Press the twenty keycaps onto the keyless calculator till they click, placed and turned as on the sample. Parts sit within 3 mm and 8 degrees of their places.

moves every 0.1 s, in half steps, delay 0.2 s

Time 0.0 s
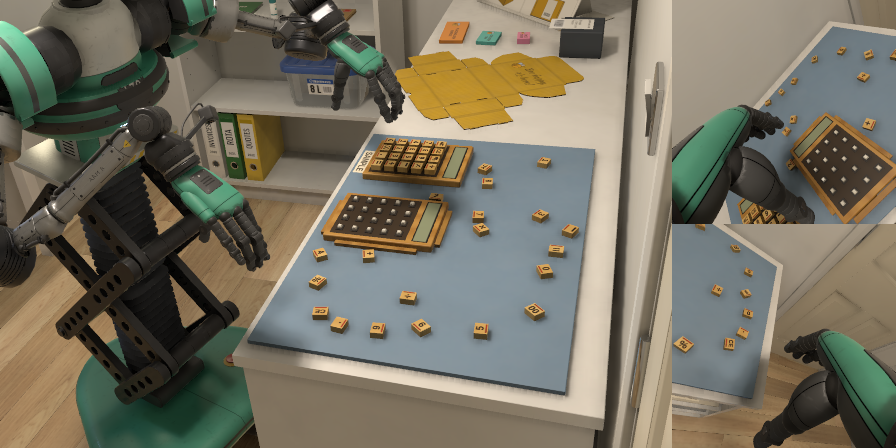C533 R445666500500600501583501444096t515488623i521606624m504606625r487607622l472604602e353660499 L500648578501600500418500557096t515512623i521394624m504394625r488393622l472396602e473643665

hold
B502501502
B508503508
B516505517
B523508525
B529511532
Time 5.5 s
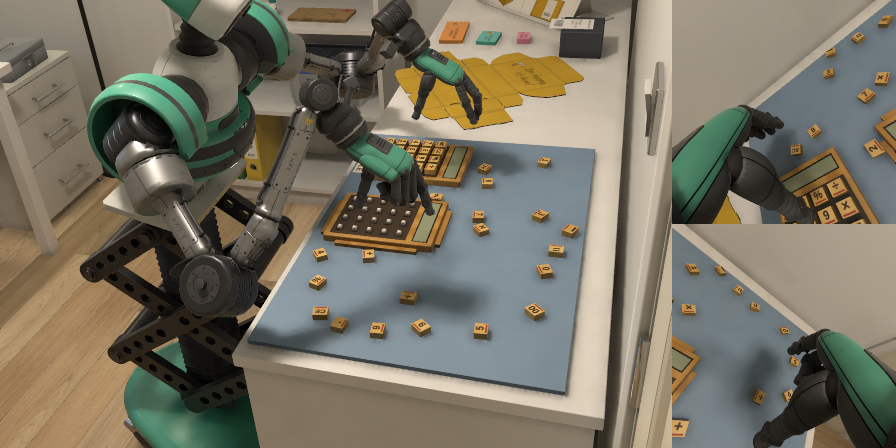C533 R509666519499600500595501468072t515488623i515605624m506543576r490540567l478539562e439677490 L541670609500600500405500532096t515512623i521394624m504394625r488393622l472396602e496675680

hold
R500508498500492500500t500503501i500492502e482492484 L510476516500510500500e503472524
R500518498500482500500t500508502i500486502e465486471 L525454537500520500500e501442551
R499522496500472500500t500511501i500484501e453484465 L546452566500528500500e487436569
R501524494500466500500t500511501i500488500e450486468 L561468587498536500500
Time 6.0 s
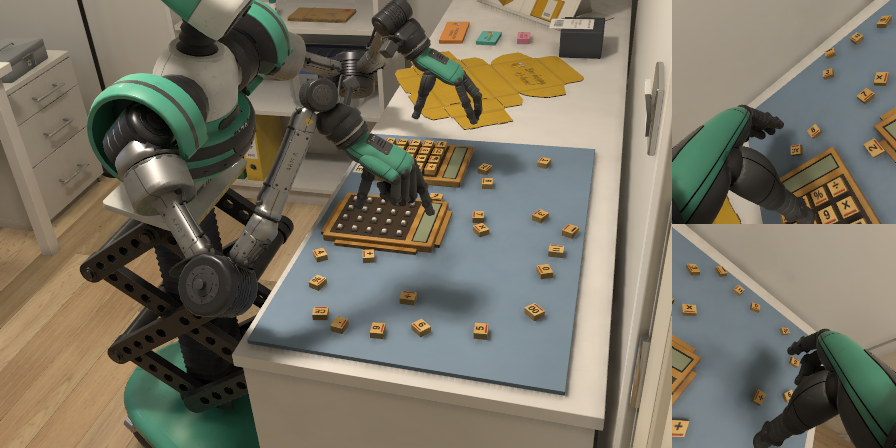C533 R509666519500600500595501470070t515488623i515604624m506543575r490540566l479539560e438677489 L541669610500600501406500535096t515512623i521394624m504394625r488393622l472396602e496673682

R502528491500460500500t500510500i500490500e452494476 L573486605498542500500
R504532489500454500500t500510500i500488500 L578500611498544500500
R505534487502448500500t500510500i500488500 L573518606500542500500
R505534485502446500500t500510500i500489500 L564532592500538500500
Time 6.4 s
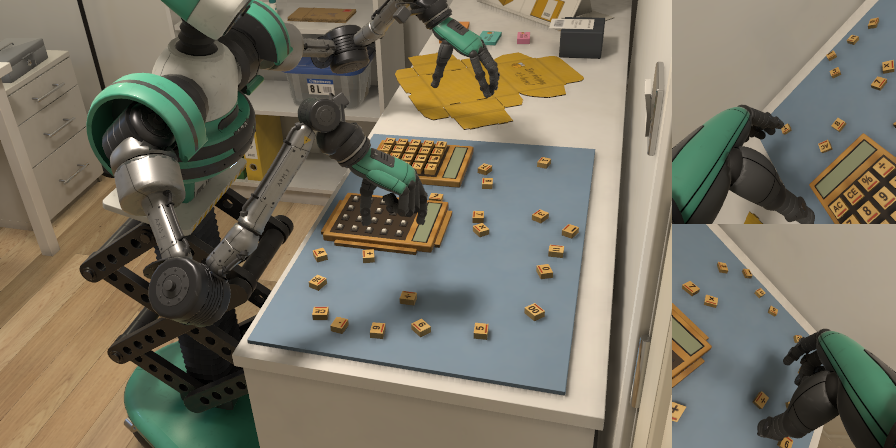C533 R509672518499600500600501493049t515501625i515586625m506543575r490540566l479539560e428674483 L553661627500600500418500557096t515512623i521394624m504394625r488393622l472396602e492663695

R504534483500444500500t500509500i500495500 L546546568502530500500
R504534483500440498500t500509500i500495500 L528552543502522500500
R504536483500440498500t500509500i500496500 L513536520502512500500
R505536485500440500500t500502500i500498500
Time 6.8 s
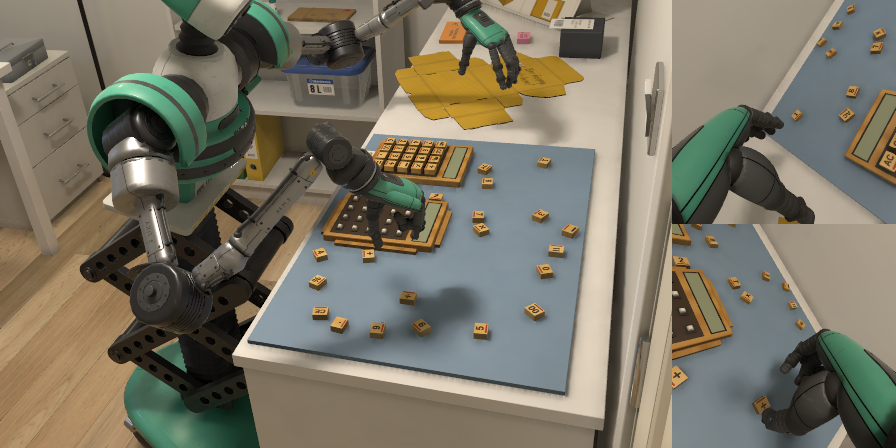C533 R510679515499600500595501532030t515513625i515573626m506543574r490540566l479539560e422675482 L566667646499600499436500577096t515512623i521394624m504394625r488393622l472396602e489662698

R503534485500442500500t501507499i501489498m500500499r500501499l500500499
R503532485500444500500t500502500i500499500m499500500
R503532487500450500500t500505499i500496499
R504530489500454500500t500514497i501490497m500500498r500500498l500501498
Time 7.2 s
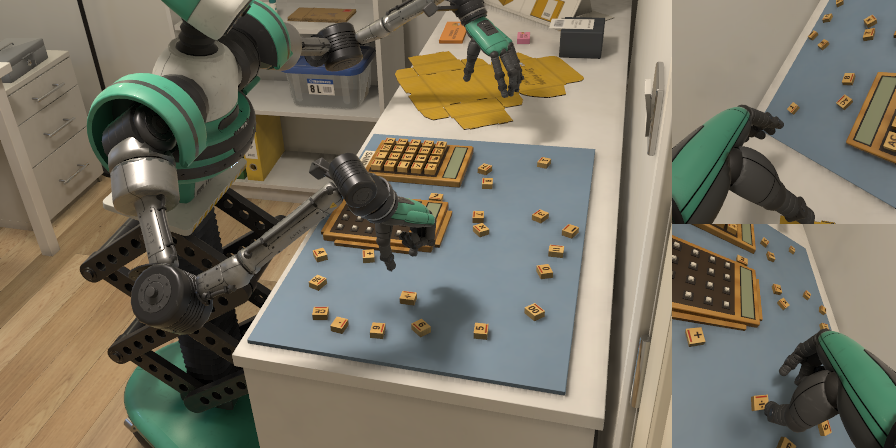C533 R511686512499600500573500569021t515520625i516568625m506543574r490540566l479539560e423676482 L568671648499600500440500580096t515512623i521394624m504394625r488393622l472396602e489663698

R504526491500460498500t499502500i499503500m501500500r500500501l500500501
R503522493500466498500l500500501
R501518496500474500500m500500501
R500516498500482500500
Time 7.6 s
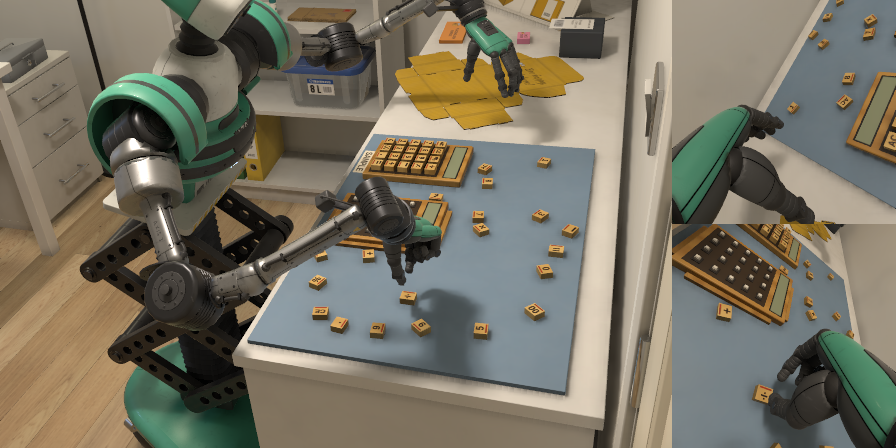C533 R512693509500600501546500589006t515531623i516560623m506543573r490541565l479539558e427676484 L568671648499600500440499580096t515512623i521394624m504394625r488393622l472396602e489663698

R500510498498490500500
hold
hold
hold
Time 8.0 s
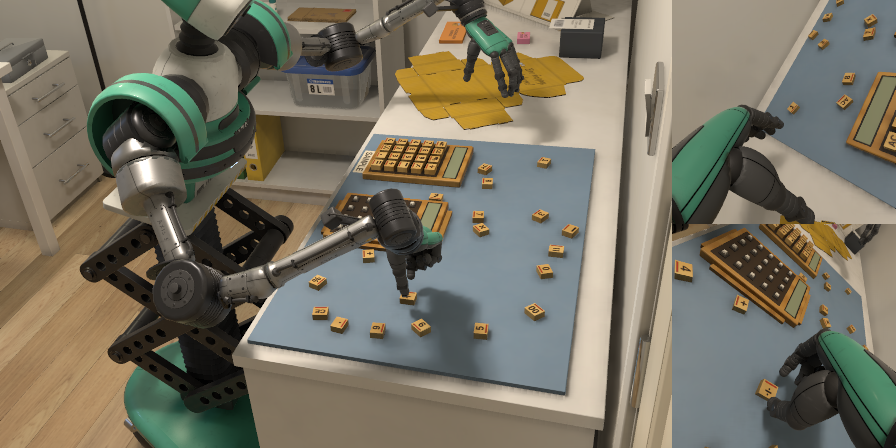C533 R512696509500600500532500595016t514525624i515569625m506543574r490541566l479539560e430676485 L568671648499600500440499580096t515512623i521394624m504394625r488393622l472396602e489663698

R500518500
R498534502
R498534502
R500522500t501504500i500498500
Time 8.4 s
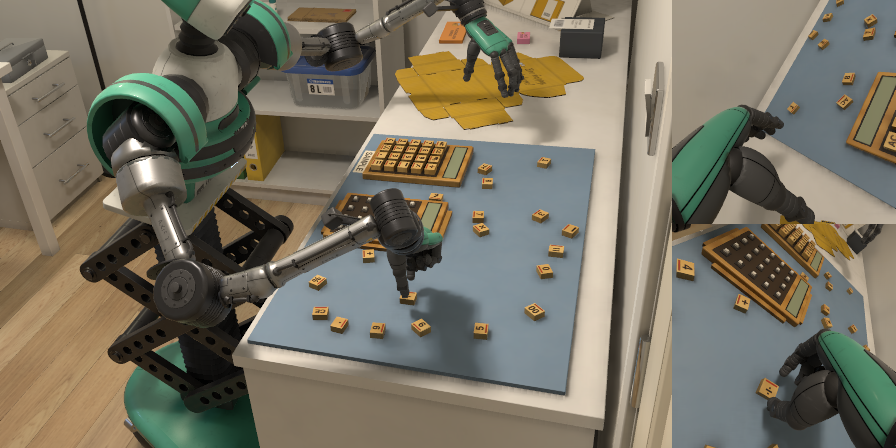C533 R512697509500600500532500595016t514525624i515569625m506543574r490541566l479539560e430676485 L568671648500600500440500580096t515512623i521394624m504394625r488393622l472396602e489663698

R500512500t500506500i500496500
hold
Rt500505500i500496500
Rt500504500i500496500
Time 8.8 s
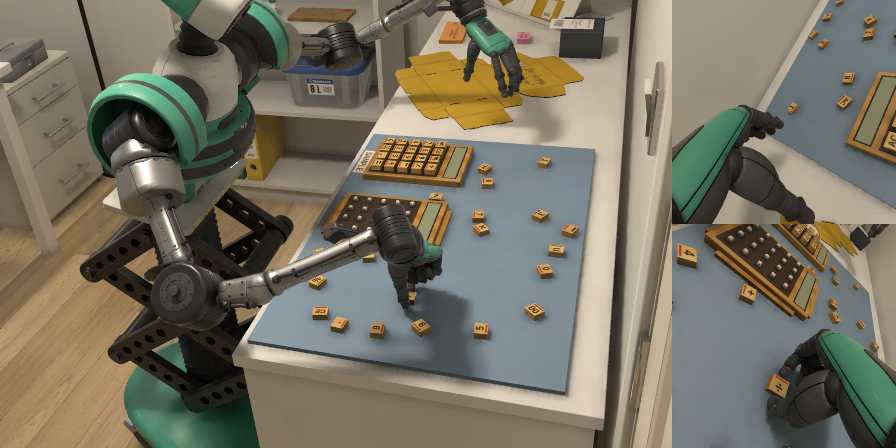C533 R512703509500600500532500595013t515528625i515567625m506543574r490541566l479539560e429678486 L568671648499600500440499580096t515512623i521394624m504394625r488393622l472396602e489663698

Rt500505500i500496500
Rt500503499r500500499
Rt501509497i501492497m500500498r500500497l500500498
Rt501514495i502487495m500500497l501500497
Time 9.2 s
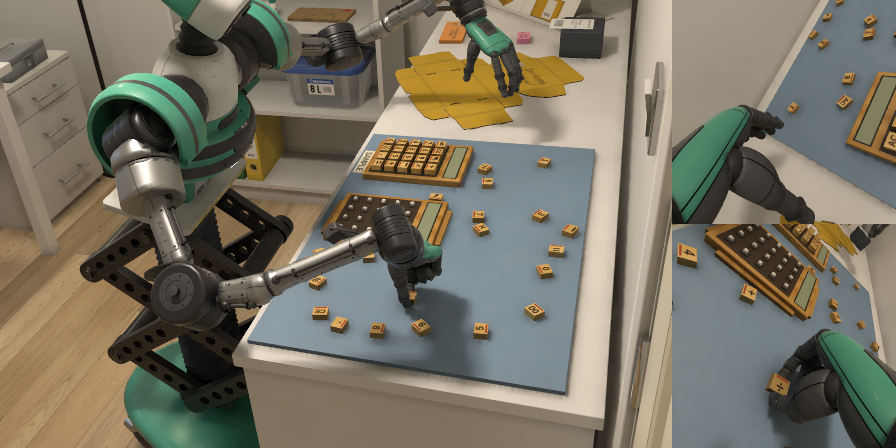C533 R512703509500600500532500595007t515532625i515565626m506543574r490541566l479539560e428678486 L568671648499600500440499580096t515512623i521394624m504394625r488393622l472396602e489663698

Rm500500497r500500497
Rt501514496i502486496m500500497r500500497l501501497
Rm500500497
R500496502500498500500m500500497r500500497l500500498
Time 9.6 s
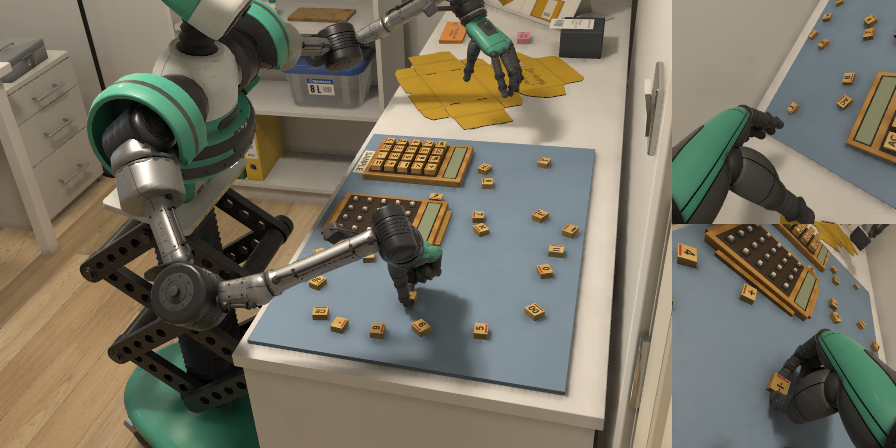C533 R512703509500600500532500595006t515533624i515564625m506543571r490541563l479539557e428678486 L568671648499600500440499580096t515512623i521394624m504394625r488393622l472396602e489663698

R499474513500482500500m500500497r500500497l500500498
R498450529500462500500
R500444553498442498500m500500497r499501497l500501498e561466507
R500454574498428500500e568448503
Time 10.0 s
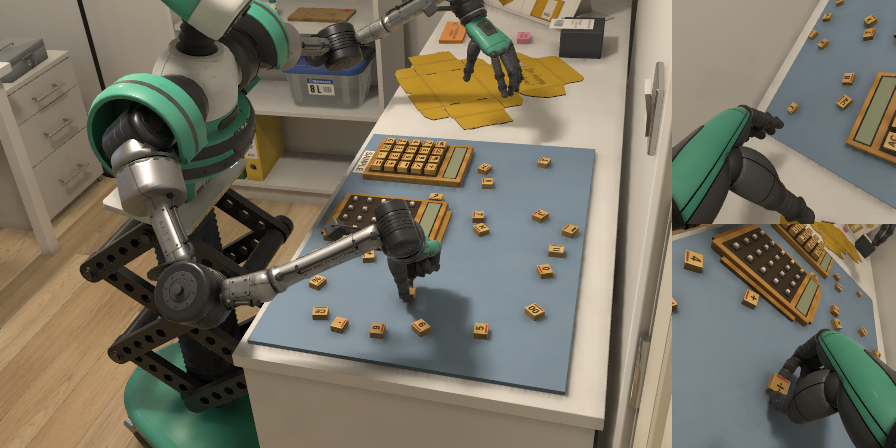C533 R512699510500600500524500597006t515533624i515563625m507543567r491540560l479540554e430678486 L568671648499600500440499580096t515512623i521394624m504394625r488393622l472396602e489663698

R500466592498414500500m500500497l500501498e575432506
R498476601498406500500e582424516
R498488607498402498500m500501498r500501499l500501499e585422530
R497498605498404498500e581424543
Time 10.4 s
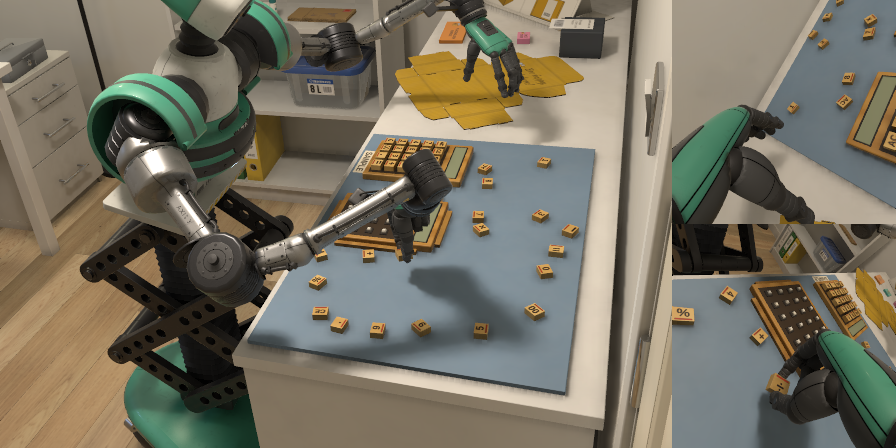C533 R512691527501600498469502595006t515533624i515563625m507544564r490541557l478541552e444668487 L568671648499600500440499580096t515512623i521394624m504394625r488393622l472396602e489663698

R498510593498412498500e573434551
R499518576500424498500m500501500r500501499e561446552
R498526554500442500500e543464544
R497528533500458500500e528478533 L500498500
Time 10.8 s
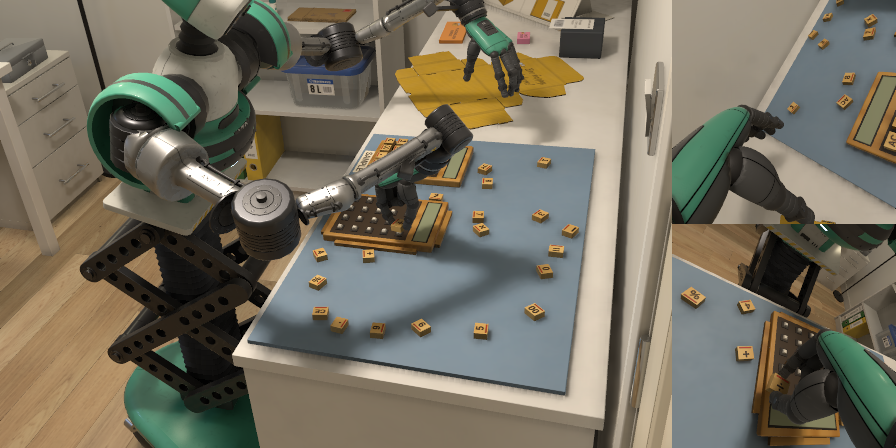C533 R512691547503600497417504556006t515533624i515563625m507544563r490542557l478542551e460652495 L568671648500600500440499580096t515512623i521394624m504394625r488393622l472396602e489663698

R498518517500478500500e514490517
R499506506502492500500
hold
hold
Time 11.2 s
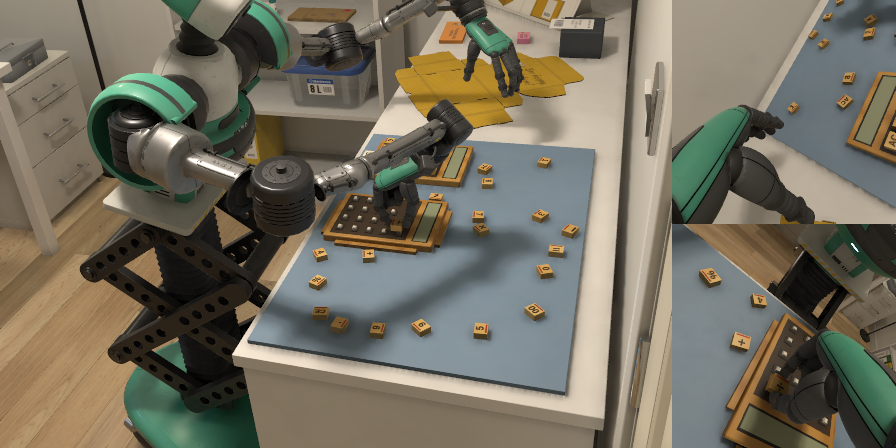C533 R511696553504600498405504532006t515533624i515563625m507545563r490543556l478542551e467647503 L568671648499600500440499580096t515512623i521394624m504394625r488393622l472396602e489663698

R501500496498502500500
R501500494e500488498
R501506496498502500500e500484498
R500508498t502511497i502490497e500488498
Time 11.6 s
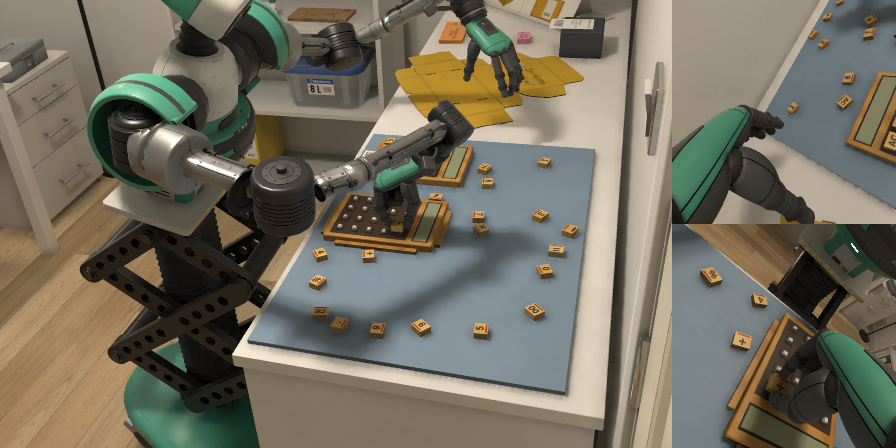C533 R512696553504600498406504533006t515533624i515563625m507545563r490543556l478542551e467647503 L568671648500600500440500580096t515512623i521394624m504394625r488393622l472396602e489663698

R500510500t500504499i500497499e500496500
Rt500499500i500501500
R500502500t500499500i500501500
Rt500498500i500501500
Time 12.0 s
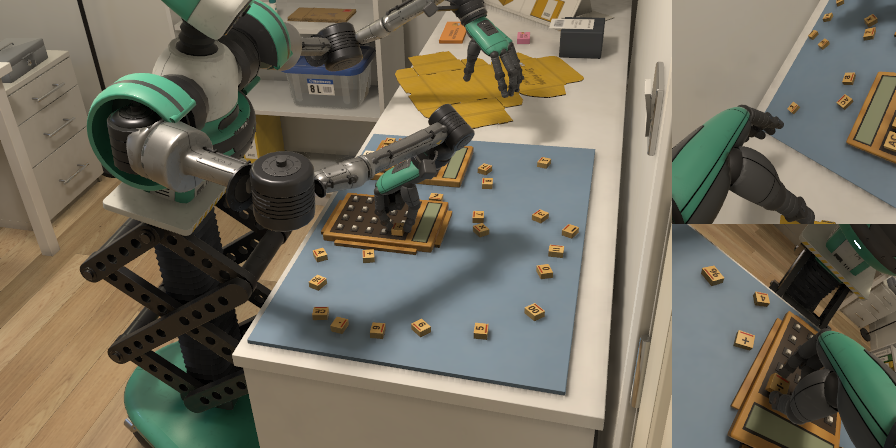C533 R512697552503600498406504533007t515532624i515564625m507545563r490543556l478542551e467645502 L568671648499600500440499580096t515512623i521394624m504394625r488393622l472396602e489663698

Rt500497500i500502500
R498498500t500496500i500503500
R498488500499500496500t500496500i500502500m500500501r500500501l500500501
R498478500498500492500i500501500m500499505r500500503l501498503
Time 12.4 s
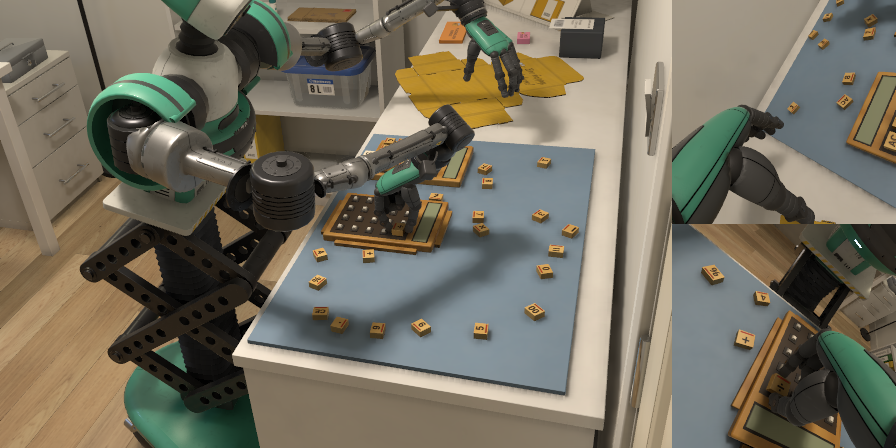C533 R512698552503600498406504533011t515530624i515567625m507545563r490543556l478542551e467645502 L568671648499600500440499580096t515512623i521394624m504394625r488393622l472396602e489663698

R505476497497498488500i500499500m500500506r500499503l500499503
R515482495495498485500m500500506r500498506l501498505
R521490493495498485500m500500503r500499504
R519498494497500488500m499500502r500500504l500500503
